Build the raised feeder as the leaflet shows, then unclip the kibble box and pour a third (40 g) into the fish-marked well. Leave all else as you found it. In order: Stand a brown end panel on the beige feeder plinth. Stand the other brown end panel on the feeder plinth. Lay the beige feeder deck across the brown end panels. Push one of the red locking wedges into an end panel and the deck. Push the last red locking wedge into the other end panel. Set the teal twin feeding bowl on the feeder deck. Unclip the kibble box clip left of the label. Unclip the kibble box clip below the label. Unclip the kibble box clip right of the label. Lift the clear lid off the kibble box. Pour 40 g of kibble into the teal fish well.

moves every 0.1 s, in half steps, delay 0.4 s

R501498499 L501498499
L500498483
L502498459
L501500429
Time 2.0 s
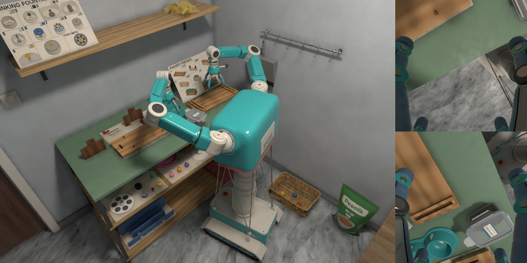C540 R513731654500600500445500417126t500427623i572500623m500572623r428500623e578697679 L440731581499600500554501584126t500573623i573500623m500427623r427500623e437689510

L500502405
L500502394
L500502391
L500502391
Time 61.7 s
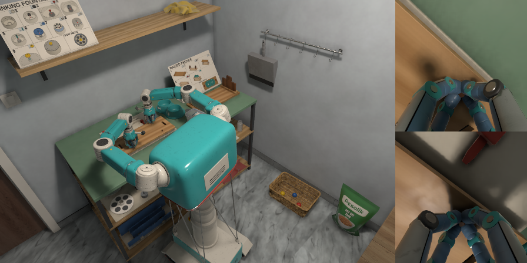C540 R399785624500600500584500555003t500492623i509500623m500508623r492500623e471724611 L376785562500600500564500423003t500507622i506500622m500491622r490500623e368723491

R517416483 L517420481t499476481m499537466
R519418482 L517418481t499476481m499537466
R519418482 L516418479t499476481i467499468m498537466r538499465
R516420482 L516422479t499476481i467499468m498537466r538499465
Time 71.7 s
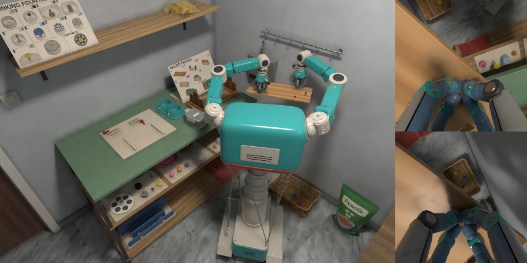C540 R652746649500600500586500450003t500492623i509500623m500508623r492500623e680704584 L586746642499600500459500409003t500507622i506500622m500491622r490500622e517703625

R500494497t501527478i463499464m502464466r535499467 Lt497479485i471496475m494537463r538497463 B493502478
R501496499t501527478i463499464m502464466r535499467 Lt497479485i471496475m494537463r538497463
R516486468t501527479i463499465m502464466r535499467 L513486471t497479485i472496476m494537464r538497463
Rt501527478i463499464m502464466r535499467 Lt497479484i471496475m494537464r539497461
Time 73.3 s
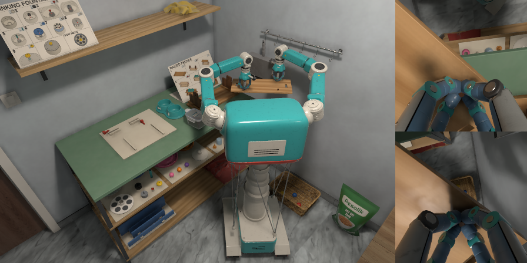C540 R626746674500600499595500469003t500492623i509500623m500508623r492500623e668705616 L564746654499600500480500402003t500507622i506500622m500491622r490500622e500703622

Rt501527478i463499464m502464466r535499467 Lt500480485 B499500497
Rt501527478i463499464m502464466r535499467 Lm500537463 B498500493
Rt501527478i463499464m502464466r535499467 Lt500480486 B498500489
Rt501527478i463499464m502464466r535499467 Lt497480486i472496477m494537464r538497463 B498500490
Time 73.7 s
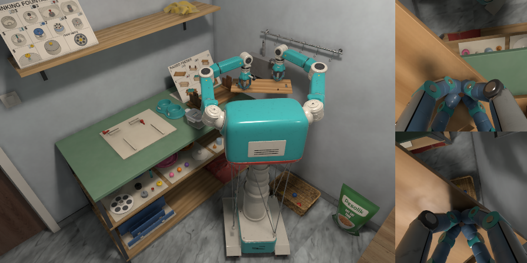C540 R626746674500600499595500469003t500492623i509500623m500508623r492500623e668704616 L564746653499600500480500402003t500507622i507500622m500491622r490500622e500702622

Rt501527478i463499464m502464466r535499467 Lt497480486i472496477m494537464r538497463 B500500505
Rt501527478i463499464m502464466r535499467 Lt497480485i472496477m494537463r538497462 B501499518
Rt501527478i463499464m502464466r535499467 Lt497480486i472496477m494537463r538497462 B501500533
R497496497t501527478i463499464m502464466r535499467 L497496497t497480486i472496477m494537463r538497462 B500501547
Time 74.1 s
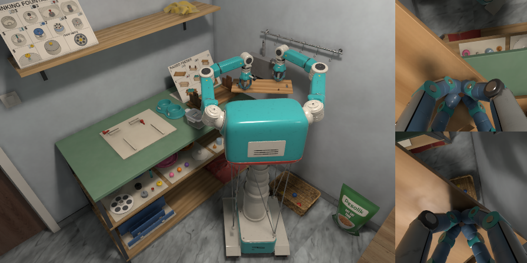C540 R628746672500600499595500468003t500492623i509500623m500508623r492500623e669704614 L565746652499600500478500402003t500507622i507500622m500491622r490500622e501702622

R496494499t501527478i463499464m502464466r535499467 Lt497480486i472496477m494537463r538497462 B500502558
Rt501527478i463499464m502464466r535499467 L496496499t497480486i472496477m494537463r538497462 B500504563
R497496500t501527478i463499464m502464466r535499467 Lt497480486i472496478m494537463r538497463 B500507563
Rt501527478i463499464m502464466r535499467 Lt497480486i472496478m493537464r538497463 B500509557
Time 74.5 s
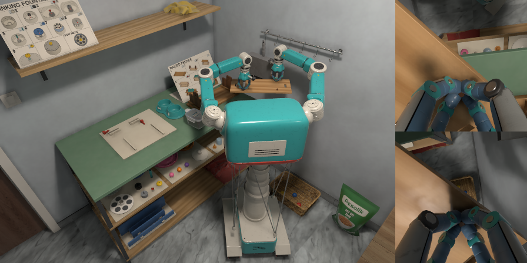C540 R622746675500600499596500472003t500492623i509500623m500508623r492500623e666704618 L561746652499600500482500402003t500507622i507500622m500491622r490500622e498702619

Rt501527478i463499464m502464466r535499467 Lt497480486i472496478m493537463r538497463 B500512545
R501496499t501527478i463499464m502464466r535499467 Lt497480486i472496477m493537463r538497462 B500514528
R504496499t501527478i463499464m502464466r535499467 Lt497480486i472496477m493537462r538497462 B499516511
R507494496t501527478i463499463m502464466r535499467 L507494496t497480486i472496477m493537463r538497462 B501517507
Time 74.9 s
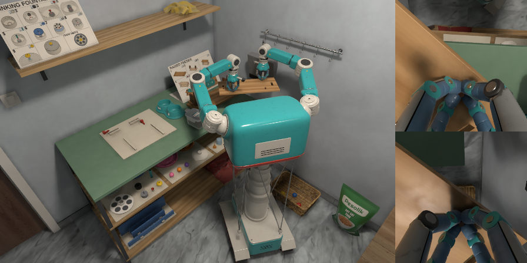C540 R597746682500600499599500490003t500492623i509500623m500508623r492500623e650705634 L541746648499600500501500400003t500507622i507500622m500491622r490500622e485703604

Rt501527479i463499464m502464467r535499468 L506492494t497480486i472496478m493537464r538497462 B508518519
R494496500t501527478i463499463m502464466r535499467 L494496500t497480486i472496477m493537463r538497462 B515519528
Rt501527478i463499463m502464466r535499467 Lt497480486i473496477m493537463r538497462 B521519534
Rt501527478i463499463m502464466r535499467 Lt497480486i473496477m493537463r538497462 B526521540
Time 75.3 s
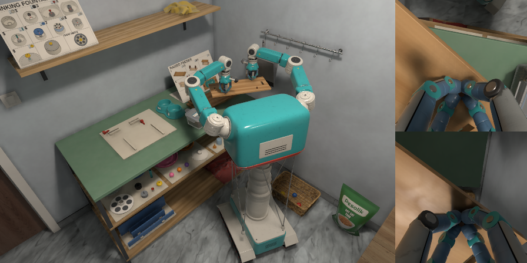C540 R583746685500600499600500500003t500492623i509500623m500508623r492500623e640705642 L530746646500600500511500401003t500507622i507500622m500491622r490500622e479703596

Rt501527478i463499463m502464466r535499467 Lt497480486i473496477m493537463r538497462 B529523543
Rt501527478i463499464m502464466r535499467 Lt496480486i473496478m493537463r538497462 B530525545
R497496497t501527478i463499463m502464466r535499467 L497496497t496480486i473496478m493537463r538497462 B529527543
Rt501527478i463499463m502464466r535499467 L500494497t496480486i473496478m493537463r538497462 B526529535
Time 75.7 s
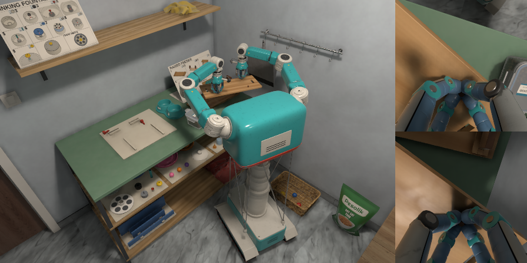C540 R561746692500600499599500513003t500492623i509500623m500508623r492500623e623705658 L514746646499600500524500403003t500507622i507500622m500491622r490500622e470703590

Rt501527478i463499463m502464466r535499467 Lt496480486i473496478m493537463r538497462 B521531525
Rt501527478i463499463m502464466r535499467 Lt496480486i473496478m493537463r538497462 B515533512
R507492496t501527478i463499463m502464466r535499467 Lt496480486i473496478m493537463r538497462 B508535497
Rt501527478i463499463m502464466r535499467 Lt496480486i473496478m493537463r538497462
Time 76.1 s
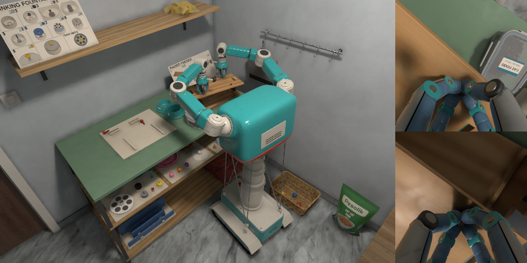C540 R525746700500600499594500533003t500492623i509500623m500508623r492500623e593705679 L489746646500600500543500410003t500507622i507500622m500491622r490500622e456703582

Rt501527479i463499464m502464467r535499468 L509492497t496480486i473496478m493537463r538497462
Rt501527479i463499464m502464467r535499468 L508494500t496480486i473496478m493537464r538497462
Rt501527478i463499463m502464466r535499467 Lt496480486i473496478m493537463r538497462
Rt501527478i463499463m502464466r535499467 L494498497t496480486i473496478m493537463r538497462
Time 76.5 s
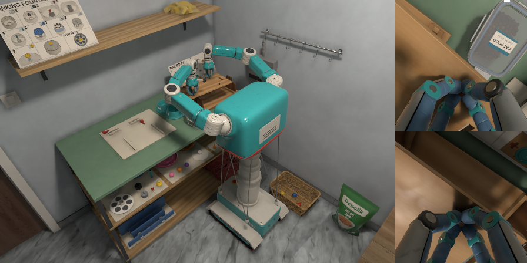C540 R506746703501600499591500543003t500492623i509500623m500508623r492500623e576704689 L475746645500600500552500415003t500507622i507500622m500491622r490500622e450703578

Rt501527478i463499463m502464466r535499467 Lt496480486i473496478m493537463r538497462
Rt501527478i463499463m502464466r535499467 Lt496480486i473496478m493537463r538497462
Rt501527478i463499463m502464466r535499467 Lt496480486i473496478m493537463r538497462
Rt501527478i463499463m502464466r535499467 Lt496480486i473496478m493537463r538497462
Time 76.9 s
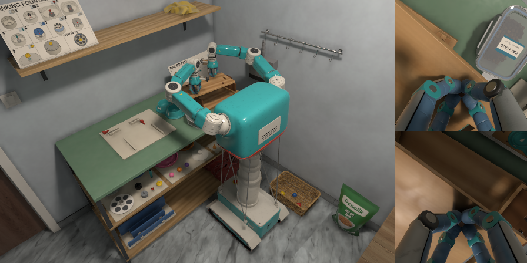C540 R512746704500600499592500539003t500492623i509500623m500508623r492500623e582704688 L478746647500600500549500413003t500507622i507500622m500491622r490500622e451703582

Rt501527478i463499463m502464466r535499467 Lt496480486i473496479m493537463r538497462
R506496503t501527478i463499463m502464466r535499467 L508496503t496480486i473496479m493537463r538497462 B500500500
R512496516500496500500t501527478i463499463m502464466r535499467 L518498513500498500500t496480486i473496479m493537463r538497462
R521500533500494500500t501527478i463499463m502464466r535499467 L532500527500494500500t496480486i473496478m493537463r538497462
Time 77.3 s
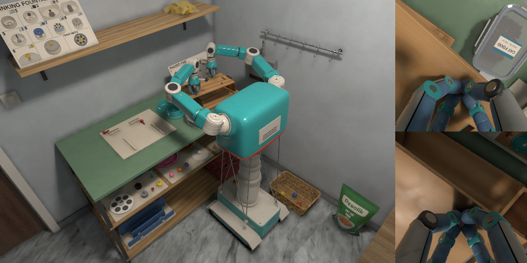C540 R511746703500600499592500540003t500492623i509500623m500508623r492500623e580704688 L478746647500600500550500413003t500507622i507500622m500491622r490500622e451702581

R530502549500492500500t501527478i463499464m502464466r535499468 L549502539500492500500t496480487i473496479m493537463r538497462
R536504557500490500500t501527478i463499463m502464466r535499467 L556502546501490501500t496480486i473496479m493537463r538497462
R534504559500490500500t501527478i463499463m502464466r535499467 L554504548501490501500t496480486i473496479m493537463r538497462
R533504557501490501500t501527478i463499463m502464466r535499467 L554504548500492500500t496480486i473496479m492537464r538497462
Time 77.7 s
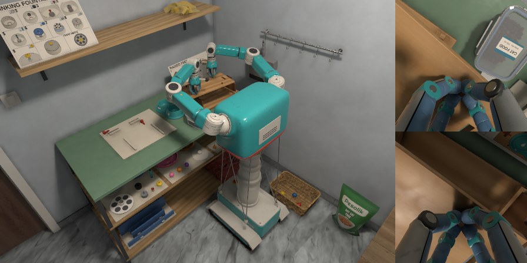C540 R512746705500600499591500541003t500492623i509500623m500508623r492500623e581705688 L479746648500600499550500414003t500507622i507500622m500491622r490500622e452703582

R534504556501490501500t501527478i463499463m502464466r535499467 L554504548500492500500t496480486i473496479m492537464r538497462
R532504550500492500500t501527478i463499463m502464466r535499467 L549506542501492501500t496480486i473496479m492537463r538497462
R525504537501494499500t501527478i463499463m502464466r535499467 L538506530503494500500t496480486i473496479m492537463r538497462
R514502520501496499500t501527478i463499463m502464466r535499467 L522502517501496499500t496480486i473496479m492537464r538497462
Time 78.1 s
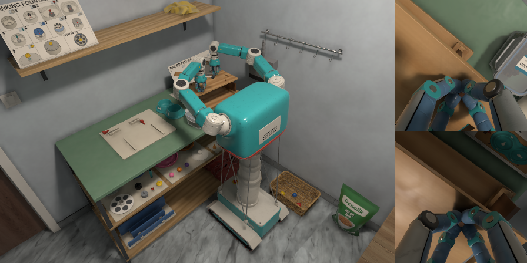C540 R518748717500600499588500547003t500492623i509500623m500508623r492500623e584706690 L490748658499600499556500417003t500507622i507500622m500491622r490500622e464703592

R507498507t501527478i463499463m502464466r535499467 Lt496480486i473496479m492537464r538497462
Rt501527478i463499463m502464466r535499467 Lt496480486i473496479m492537464r538497462
Rt501527478i463499463m502464466r535499467 Lt496480486i473496479m492537464r538497461
R501494499t501527479i463499464m502464467r535499468 L500496497t496480486i473495479m492537464r538497462
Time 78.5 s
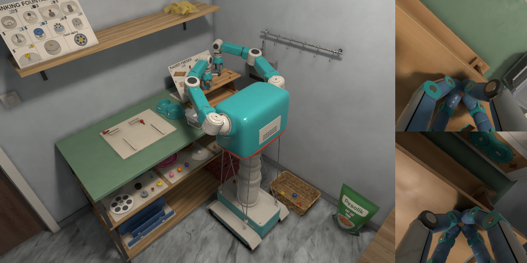C540 R525750728500600499585500552003t500492623i509500623m500508623r492500623e585708690 L500750667499600499561500421003t500507622i507500622m500491622r490500622e478705599

R499498499t501527479i463499464m502464467r535499468 L497500497t496480486i473495479m492537464r538497462
R492508497t501527479i463499464m502464467r535499468 L489508497t496480486i473495479m492537464r538497461
R489512497t501527478i463499463m502464466r535499467 L484510498t496480486i473495479m492537464r538497462
R494504497t501527478i463499463m502464466r535499467 L492506497t496480486i473495479m492537464r538497462
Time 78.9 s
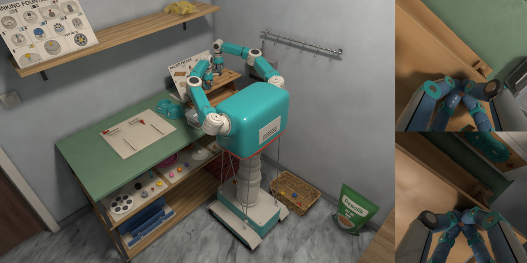C540 R525751729500600499585500552003t500492623i509500623m500508623r492500623e585708690 L501750668500600500562500421003t500507622i507500622m500491622r490500622e480705600

R500496497t501527478i463499463m502464466r535499467 Lt496480486i474495479m492537464r538497462
Rt501527478i463499463m502464466r535499467 Lt496480486i474495479m492537464r538497462
Rt501527478i463499463m503464466r535499467 Lt496480486i474495479m492537464r538497462
Rt501527478i463499463m503464466r535499467 Lt496480486i473495479m492537464r538497462
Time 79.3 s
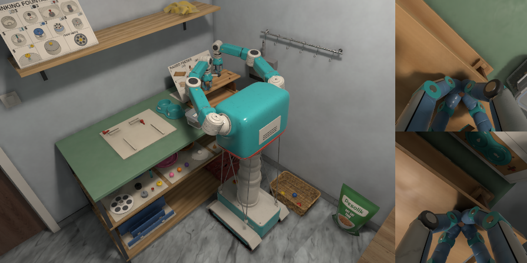C540 R524753729501600499585500552003t500492623i509500623m500508623r492500623e584709690 L499752668500600500561500421003t500507622i507500622m500491622r490500622e479706600

Rt501527478i463499463m503464466r535499467 Lt496480486i474495479m492537464r538497462
R503494497t501527478i463499463m503464466r535499467 Lt496480486i474495479m492537464r538497462
Rt501527478i463499463m503464466r535499467 Lt496480486i474495479m492537464r538497462
Rt501527478i463499463m503464466r535499467 L503494497t496480486i474495479m492537464r538497462
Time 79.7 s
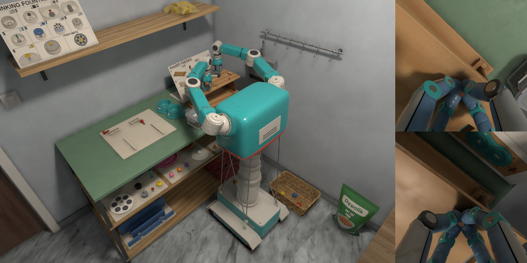C540 R523753729500600500585500552003t500492623i509500623m500508623r492500623e583709690 L499753668500600500561500421003t500507622i507500622m500491622r490500622e478707599

Rt501527478i463499463m503464466r535499467 Lt496480486i474495479m492537464r538497462
R503494497t501527478i463499463m503464466r535499467 Lt496480486i474495479m492537464r538497462
Rt501527478i463499463m503464466r535499467 Lt496480486i474495479m492537464r538497462
R503496497t501527478i463499463m503464466r535499467 L500496497499502501500t496480486i474495479m492537464r538497462
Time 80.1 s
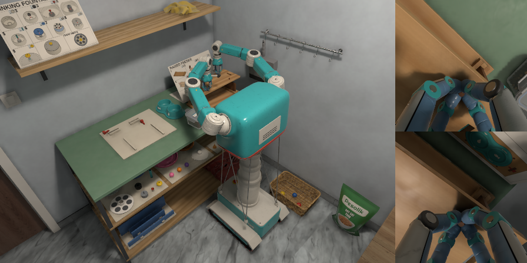C540 R523753729500600500585500552003t500492623i509500623m500508623r492500623e584709690 L499753668500600500561500421003t500507622i507500622m500491622r490500622e478707599

R501500499499500501500t501527478i463499463m503464466r535499467 L500498497t496480486i474495479m492537464r538497462
R503504500t501527479i463499464m503464467r535499468 L503502497t496480486i473495479m492537464r538497462
R503506497t501527479i463499464m503464467r535499468 L503506497t496480486i473495479m492537464r538497461
R503506497t501527478i463499463m503464466r535499467 L500506497t496480485i473495478m492537464r538497461
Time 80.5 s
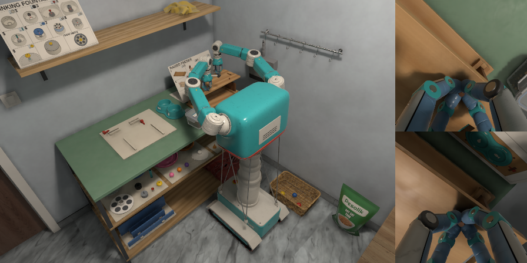C540 R524753729500600500585500552003t500492623i509500623m500508623r492500623e584709690 L499753668500600500561500421003t500507622i507500622m500491622r490500622e478707599

R501506499t501527478i463499463m503464466r535499467 L500506497t496480486i474495479m492537464r538497462
R501504499t501527478i463499463m503464466r535499467 L500506497t496480486i474495479m492537464r538497462
R501504499t501527479i463499464m503464467r535499468 L500506497t496480486i473495479m492537465r538497462
R503506497t501527478i463499463m503464466r535499467 L500506497t496480486i473495479m492537465r538497462
